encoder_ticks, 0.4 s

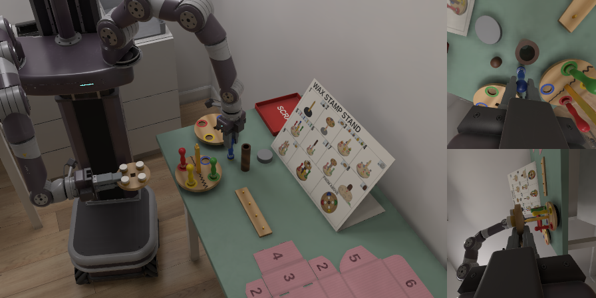R joints -17 86 8 67 -81 -87 109, 449 164 168, -13 99 0, -1 0 -100, 11. L joints 61 44 34 84 2 18 -24, 252 528 90, 0 -1 -100, 63 -78 1, 23. Torso joints 875. Base. Camera 1444 370 1279, -70 8 -71, 11 99 0
1851,3026,2140,2807,1130,1061,3290,11,2741,2548,2434,3009,2067,2252,1780,23,875,0,0,2048

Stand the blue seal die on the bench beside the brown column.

1851,3027,2140,2806,1130,1060,3290,0,2741,2557,2436,3003,2065,2245,1782,0,875,0,0,2048
